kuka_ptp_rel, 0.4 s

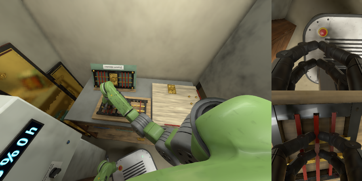R joints -23 9 43 57 142 125 100, 544 32 817, 9 15 -98, 48 86 18, 1, tips 18 -8 145, 18 9 146, -18 9 145, -18 -8 146. L joints -27 -31 -3 91 18 -67 136, 159 158 492, 0 0 -100, 0 -100 0, 0, tips 18 9 146, 18 -4 146, -18 -6 146, -18 7 146. Torso joints 658. Base. Head -22 50. Camera 102 -28 1500, 59 -24 -77, -38 -92 0

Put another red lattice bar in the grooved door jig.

R: PTP_REL {A1 -3.12, A2 8.06, A3 -2.05, A4 -10.34, A5 -8.49, A6 4.78, A7 -1.15}
R: GRIP(0.0)
